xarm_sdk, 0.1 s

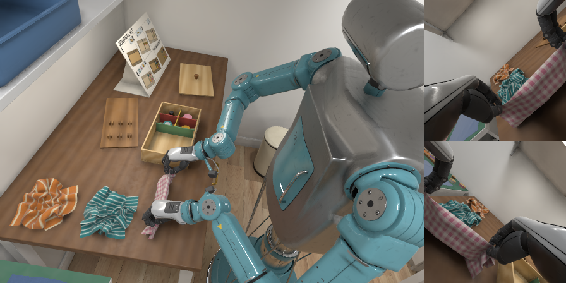R 469 -89 103, 31 0 -95, 95 -1 31, 0, tips 18 42 123, 23 55 126, 5 50 123. L 474 106 99, 30 -1 -95, -95 2 -30, 0, tips 15 -45 122, 20 -56 125, 4 -54 123. Base. Camera 377 501 853, -4 -72 -70, -99 -8 14
right.set_servo_cartesian([469.1, -89.0, 102.9, 162.2, -0.2, 89.2])
right.set_gripper_position(0)
right.move_thumb(17.8, 42.5, 123.1)
right.move_index(22.7, 54.9, 125.7)
right.move_middle(4.8, 50.3, 123.4)
left.set_servo_cartesian([473.8, 106.0, 98.8, -162.7, -0.4, -91.1])
left.set_gripper_position(0)
left.move_thumb(14.9, -44.7, 122.0)
left.move_index(20.3, -56.2, 124.6)
left.move_middle(3.7, -54.0, 122.9)
base.move(0.0, 0.0, 0.0)

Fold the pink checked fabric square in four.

right.set_servo_cartesian([452.3, -88.8, 87.2, 159.0, 0.1, 89.2])
right.move_thumb(18.4, 63.7, 112.8)
right.move_index(20.1, 36.7, 117.3)
right.move_middle(4.3, 46.4, 121.4)
left.set_servo_cartesian([456.4, 107.0, 83.2, -159.2, -0.2, -91.2])
left.set_gripper_position(3)
left.move_thumb(17.9, -63.1, 113.2)
left.move_index(19.7, -41.3, 118.3)
left.move_middle(4.1, -50.7, 121.3)
